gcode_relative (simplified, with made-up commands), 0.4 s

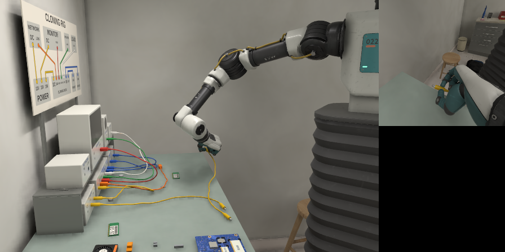R 12 -609 83, -36 -49 -80, -81 59 0, 0, tips 18 35 106, 19 55 108, 7 45 62, -10 43 56, -22 42 51. Base. Camera 1089 73 470, -79 -57 -21, -58 81 0

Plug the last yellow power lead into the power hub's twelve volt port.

G91 G1 X-0.3 Y0.3 Z0.3
M100 (base) 0.1 -1.0 0.4
